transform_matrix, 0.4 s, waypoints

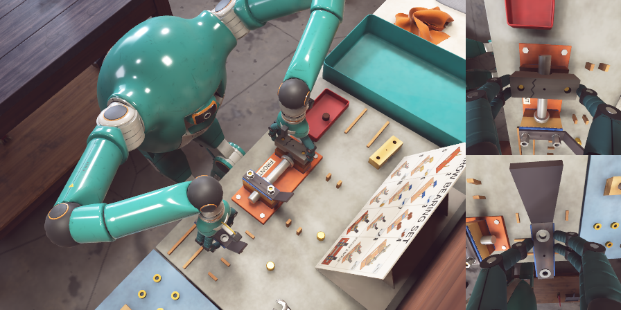R 453 -277 140, 0 -1 -100, -4 -100 1, 30, tips 0 -24 145, 12 23 147, -12 23 146. L 433 50 100, -1 0 -100, 100 -4 -1, 98, tips 0 60 146, 12 -56 146, -12 -56 147. Base. Camera 816 -483 1209, -39 32 -86, 76 64 -11
right matrix: 0.999 -0.036 -0.001 0.453 -0.036 -0.999 -0.006 -0.277 0.000 0.006 -1.000 0.140; gripper: 0.030; thumb: 0.000 -0.024 0.145; index: 0.012 0.023 0.147; middle: -0.012 0.023 0.146
left matrix: 0.040 0.999 -0.007 0.433 0.999 -0.040 -0.001 0.050 -0.001 -0.007 -1.000 0.100; gripper: 0.098; thumb: 0.000 0.060 0.146; index: 0.012 -0.056 0.146; middle: -0.012 -0.056 0.147
base: 0.000 0.000 0.000

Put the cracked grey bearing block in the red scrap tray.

right matrix: 0.999 -0.037 -0.001 0.453 -0.037 -0.999 -0.006 -0.277 0.000 0.006 -1.000 0.140; gripper: 0.015; thumb: 0.000 0.000 0.135; index: 0.012 0.003 0.139; middle: -0.012 0.006 0.140
left matrix: 0.040 0.999 -0.007 0.434 0.999 -0.040 0.000 0.051 0.000 -0.007 -1.000 0.133; gripper: 0.084; thumb: 0.000 0.041 0.147; index: 0.012 -0.039 0.147; middle: -0.012 -0.040 0.148
